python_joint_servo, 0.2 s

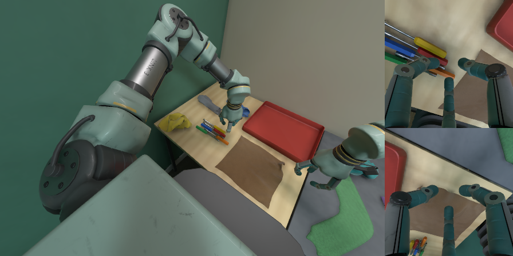R joints 99 36 -111 104 -112 86 50, 493 -177 105, 0 0 -100, -99 16 0, 40, tips 0 -28 147, 24 14 147, -24 14 146. L joints 112 26 -138 99 -96 55 16, 538 182 84, 13 0 -99, 83 -55 11, 36, tips 0 26 147, 23 -13 147, -23 -13 147. Torso joints 361. Base. Camera 86 48 590, 49 41 -77, 64 -77 0
right.servo_j([1.734, 0.621, -1.946, 1.807, -1.950, 1.508, 0.872])
right.gripper.move(0.040)
right.move_thumb(0.000, -0.028, 0.147)
right.move_index(0.024, 0.014, 0.147)
right.move_middle(-0.024, 0.014, 0.146)
left.servo_j([1.951, 0.446, -2.411, 1.727, -1.669, 0.963, 0.282])
left.gripper.move(0.036)
left.move_thumb(0.000, 0.026, 0.147)
left.move_index(0.023, -0.013, 0.147)
left.move_middle(-0.023, -0.013, 0.147)
torso.move(0.361)
base.move(0.000, 0.000, 0.000)

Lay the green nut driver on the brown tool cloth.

right.move_middle(-0.024, 0.014, 0.147)
left.servo_j([1.952, 0.452, -2.413, 1.736, -1.675, 0.960, 0.297])
